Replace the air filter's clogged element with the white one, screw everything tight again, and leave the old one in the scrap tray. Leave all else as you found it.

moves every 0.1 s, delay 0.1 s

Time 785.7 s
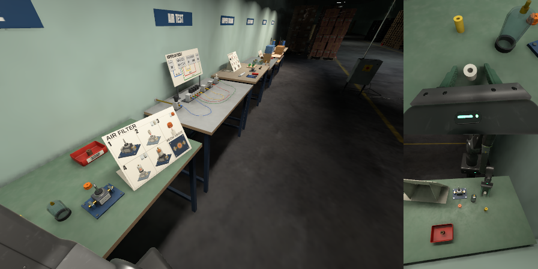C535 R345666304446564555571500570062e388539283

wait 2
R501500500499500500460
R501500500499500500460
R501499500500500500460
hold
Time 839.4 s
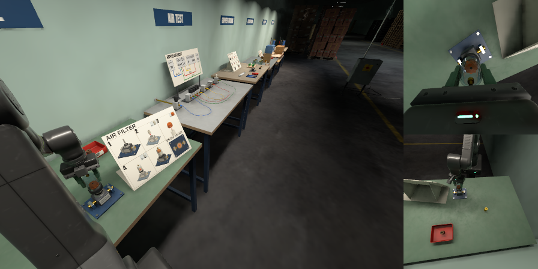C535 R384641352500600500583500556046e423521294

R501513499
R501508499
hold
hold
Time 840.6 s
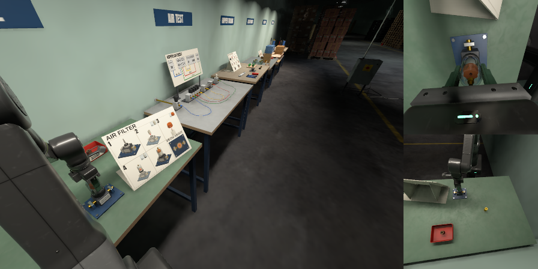C535 R385645352500600500576500435046e422522296

R501501499500554500500
R501501499500554500500
R501501499500553500500
R501501499500553500500
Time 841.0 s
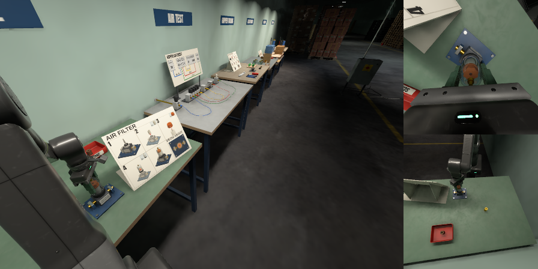C535 R385645352500600500516500401046e422522296

R501500499500554500500
R501500498500554500500
R501500498500553500500
R501500498500553500500
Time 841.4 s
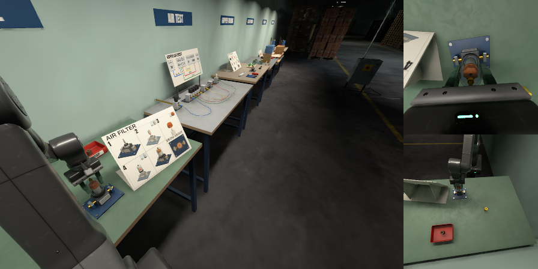C535 R385645352500600500432500426046e422522296

R500500498500553500500
R500500498500553500500
R500500498500553500500
R500500498500553500500
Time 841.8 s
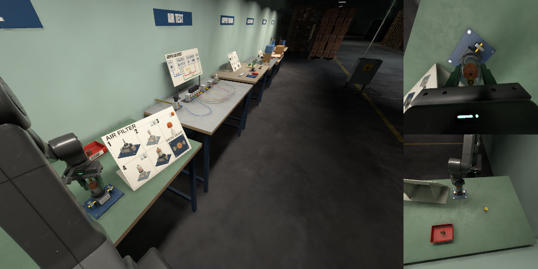C535 R385645352500600500400500497046e422522296

R500500498500553500500
R500500498500553500500
R499500499500553500500
R499500499500549500515
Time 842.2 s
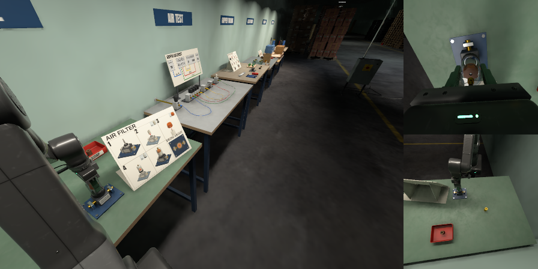C535 R384645352500600500421500562046e422522296

R499500499500531500513
hold
hold
R501499499500496500500
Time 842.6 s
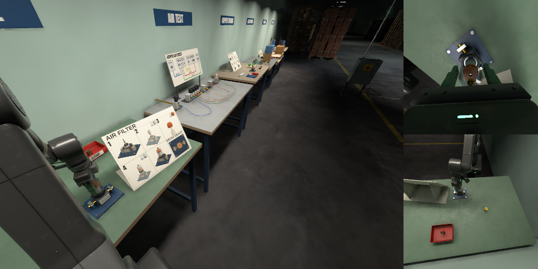C535 R384645352500600500450500586059e421523296

R501499499500477500500
R501500499500456500500
R501500499500447500500
R501499499500445500500
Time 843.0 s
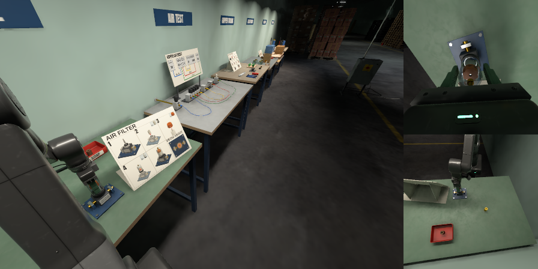C535 R384645352500600500412500548059e421523296

R501499499500444500500
R501499500500445500500
R501499500500445500500
R500499499500445500500
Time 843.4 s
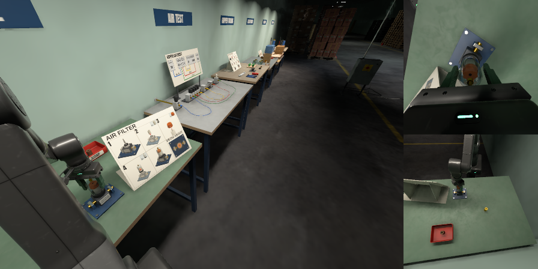C535 R384645352500600500406500467059e422522296

R500500499500445500500
R501500499500444500500
R501499499500444500500
R501499499500445500500
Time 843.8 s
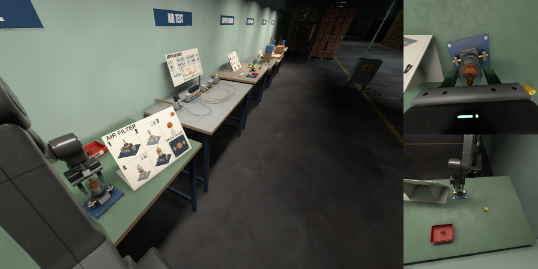C535 R384645352500600500461500408059e421523296

R501499500500445500500
R501500500500445500500
R501500499501445500500
R501499499501444500500
